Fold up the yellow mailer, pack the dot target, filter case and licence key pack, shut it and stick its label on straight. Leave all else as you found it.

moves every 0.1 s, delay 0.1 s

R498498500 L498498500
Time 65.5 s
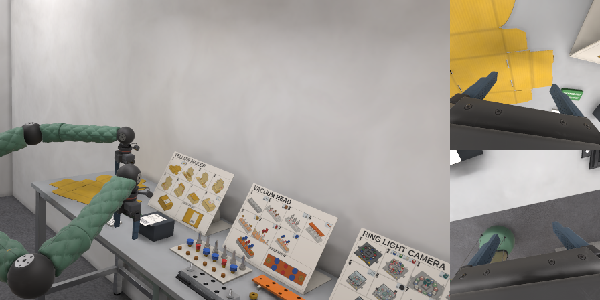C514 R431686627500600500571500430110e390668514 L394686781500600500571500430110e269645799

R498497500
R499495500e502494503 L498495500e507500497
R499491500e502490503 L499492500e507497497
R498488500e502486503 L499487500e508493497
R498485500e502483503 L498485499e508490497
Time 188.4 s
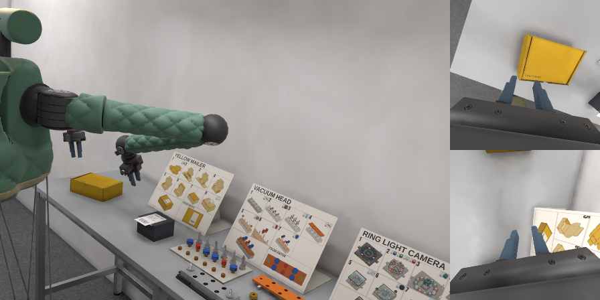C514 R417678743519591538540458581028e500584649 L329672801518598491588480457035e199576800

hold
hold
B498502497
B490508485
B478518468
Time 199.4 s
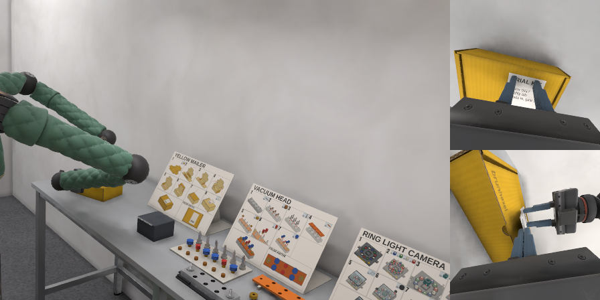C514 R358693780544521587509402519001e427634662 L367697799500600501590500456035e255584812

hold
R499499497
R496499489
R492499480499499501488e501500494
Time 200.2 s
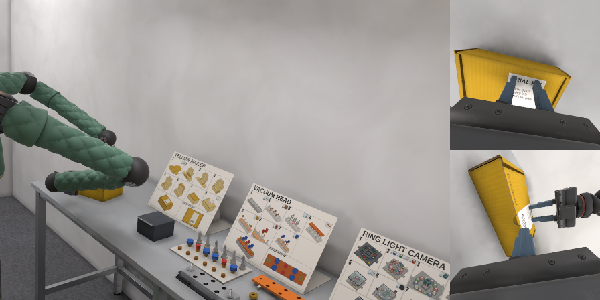C514 R353695770543526587512403523000e428636659 L367697799500600501590500456035e255584812

R503515506493500503500e498501503
R505508510e498499504 L499504497
L496505491
R501499502 L493505483
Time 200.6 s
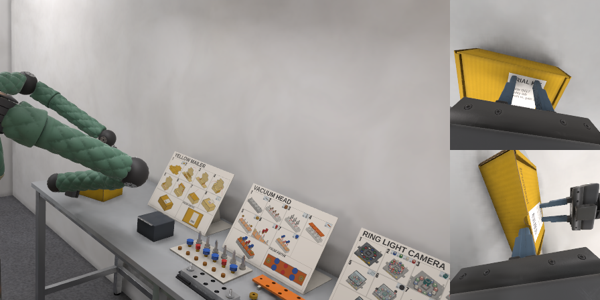C514 R354701773542534584515406531000e428637659 L367697799500600501590500456035e255584812

L490506476
L489506475
L489506475
L489506476
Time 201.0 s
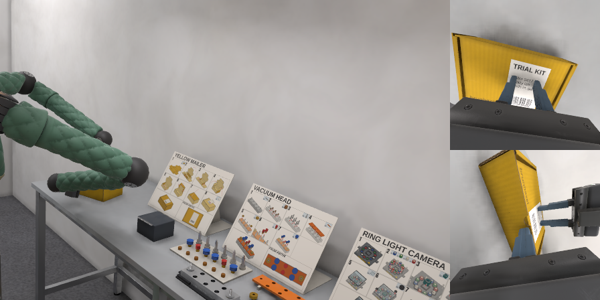C514 R354700773542534584515406531000e428637659 L364697792501600502590500456035e253584812

L490505477
L489505476
L489505476e504507499
L489505476e504506499
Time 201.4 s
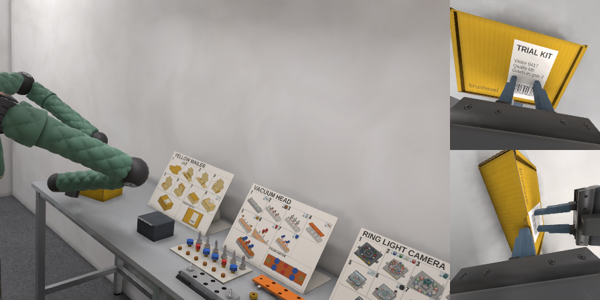C514 R354700773542534584515406531000e428637659 L360698785501600502590500456035e251585812

R502499501 L492505483e505506499
hold
hold
hold
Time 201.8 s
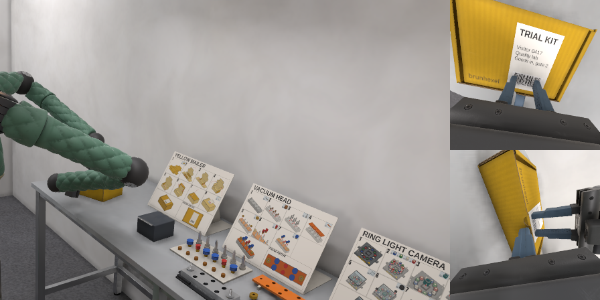C514 R354700773542534584515406531000e428637659 L358698780501600502590500456035e251584813

R506488486497500501540 L498486496
R512478473494500503540 L496468496498500501540
R521473470490500505540e529471476 L490456501499500500540e485480502
R530475475486500506540e530463477 L480458505500500500540e476479501
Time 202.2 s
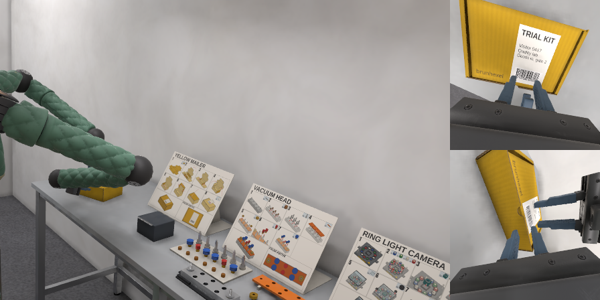C514 R358695766540540582518409536036e432633655 L357690780500600500590500456047e248582813

R541477484481500508536e532453476 L466464513500500500522e463483500
R551479490477500511500e532444475 L455469519e451488499
R555478493475500512500 L449472522
R556478493474500512500 L448473522
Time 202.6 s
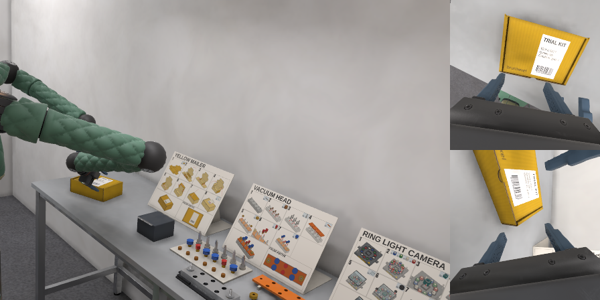C514 R376687760533566567529425559080e444615644 L342676787501600500590499456080e231573813

R556477492473500512500 L448472521e446492490
R554477491475500512500 L451473519500500501500e451490489
R533484493485500508500 L471483510
L488492503
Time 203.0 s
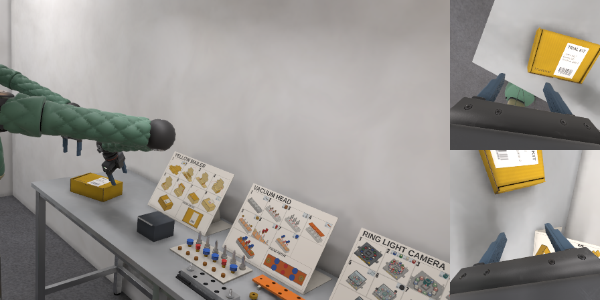C514 R397678756520589540540455580080e453592635 L322665796501600500590499456080e205569810

hold
hold
hold
hold
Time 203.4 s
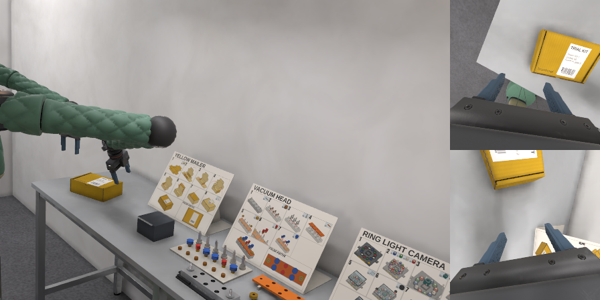C514 R399678756519591538540458581080e453588634 L321665797500600500590500456080e202568809

R498498498
R497497498 L498498498
R498498498 L499498498
hold
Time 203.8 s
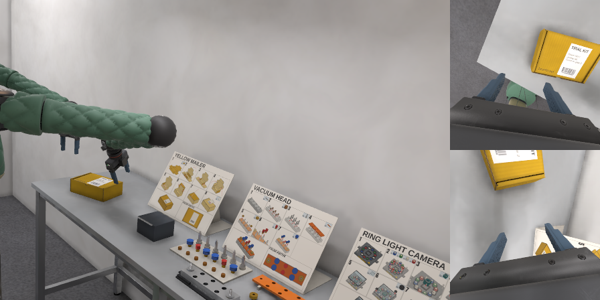C514 R398677756519590538540457581080e453588634 L320665797500600500590500456080e201568809

hold
hold
hold
hold
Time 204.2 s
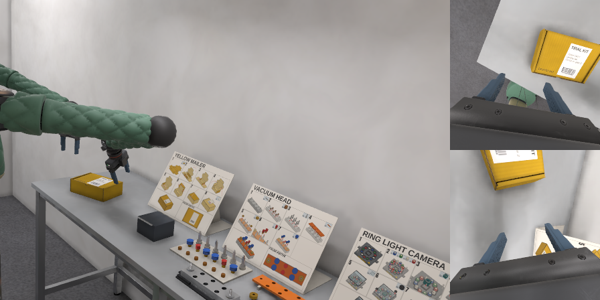C514 R398677756519590538540457581080e453588634 L321665797500600500590500456080e201568809

hold
hold
hold
hold
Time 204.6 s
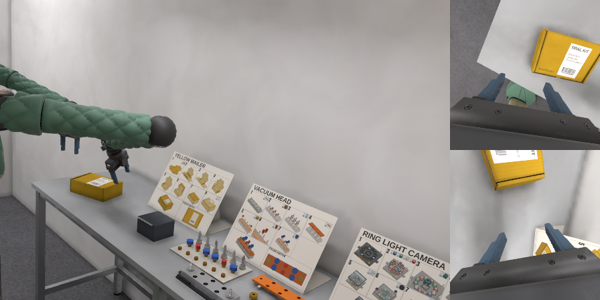C514 R398677756519590538540457581080e453588634 L321665797500600500590500456080e201568809

hold
hold
hold
hold
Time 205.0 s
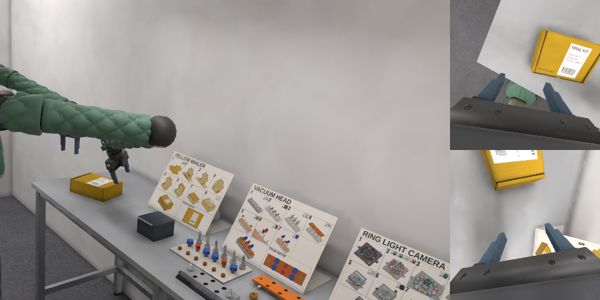C514 R398677756519590538540457581080e453588634 L321665797500600500590500456080e201568809

done
